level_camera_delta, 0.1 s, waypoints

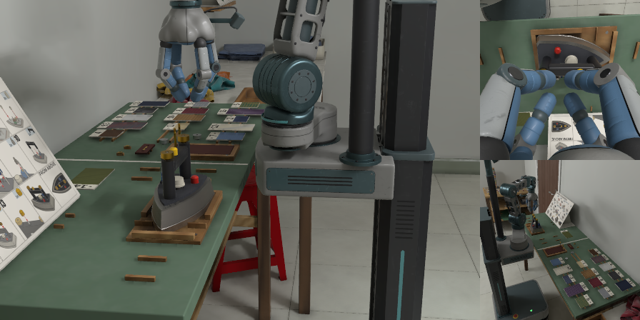R -102 244 1198, 0 100 0, -83 0 -56, 21, tips 0 -20 158, 20 0 157, 0 20 157, -20 0 157. Base. Camera 493, -1 31 95, 100 2 0

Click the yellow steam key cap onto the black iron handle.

done
